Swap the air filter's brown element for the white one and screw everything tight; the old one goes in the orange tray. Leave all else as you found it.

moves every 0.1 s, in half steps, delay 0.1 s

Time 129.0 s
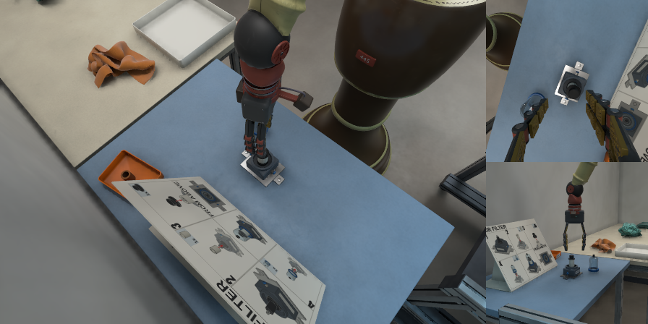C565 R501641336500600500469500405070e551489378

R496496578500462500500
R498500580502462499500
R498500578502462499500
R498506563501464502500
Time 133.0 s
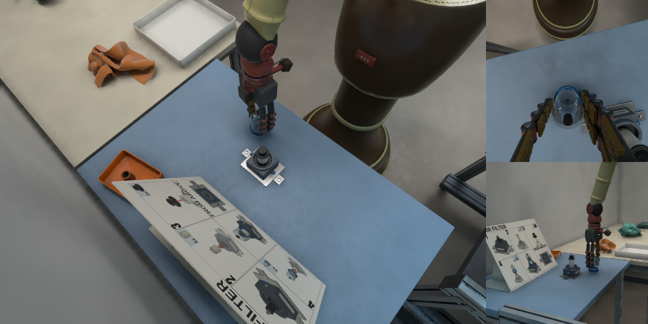C565 R500665361500600500557500418049e538501386

R501496502500500500460
R501492502500498500490
R501472502500490500490
R502444501500482500490
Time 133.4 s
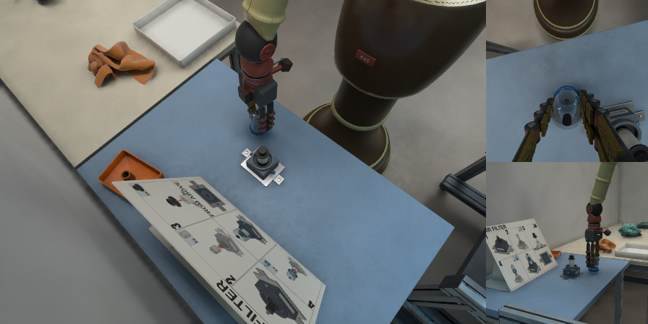C565 R500665361500600500558500419046e538501385

R502416501498472501500
R502400501500466500500
R502394499500464500500
R501396496502462499500
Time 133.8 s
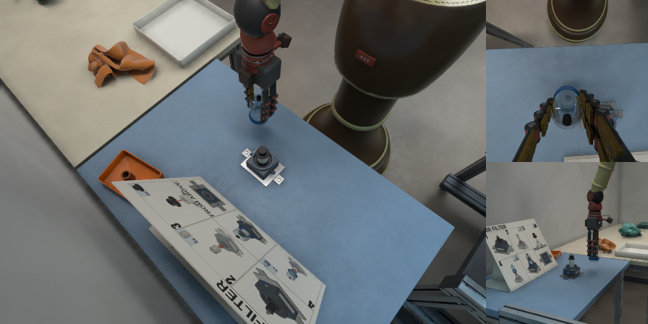C565 R500647361499600500574500433046e545489390

R502410485501462498500
R502424472501462498500
R503444460500462500500
R502460449500462500500
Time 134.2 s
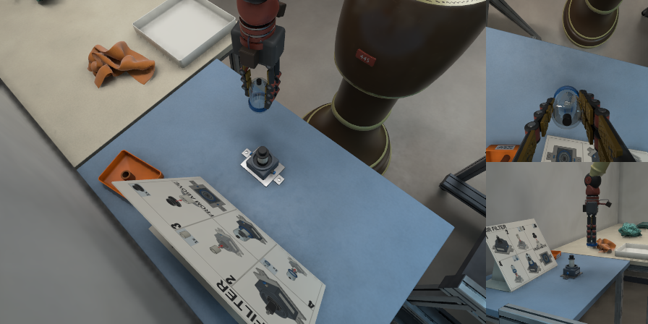C565 R501630357500600500590500456046e554478394

R505478438500464500500
R506488429500464500500
R505494424498462501500
R508500427498462499500
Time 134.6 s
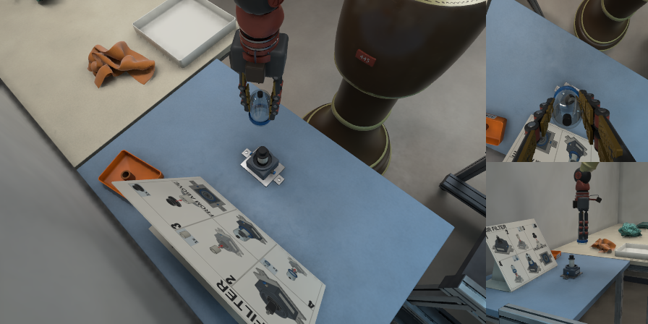C565 R501626343500600501598501481046e556478389

R505510440498466499500
R505520459498470501500
R502530479498476501500
R500532494498480501500
